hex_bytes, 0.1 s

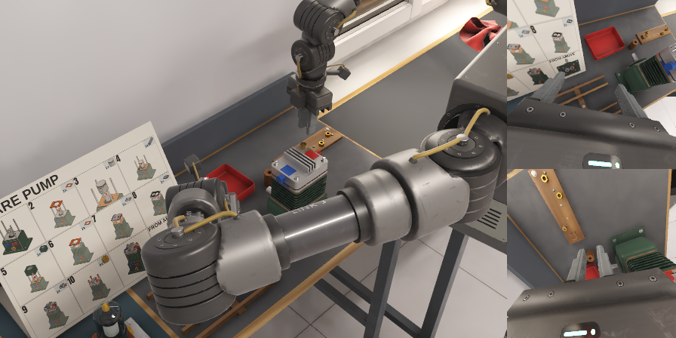R 132 964 1210, -1 100 0, 57 0 -82, 20. L -91 932 897, -10 75 66, 99 0 15, 94. Camera 1128, 0 67 74, 100 0 0

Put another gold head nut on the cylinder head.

84F75E8FA7EE80F71AD0E80080080080080080024B
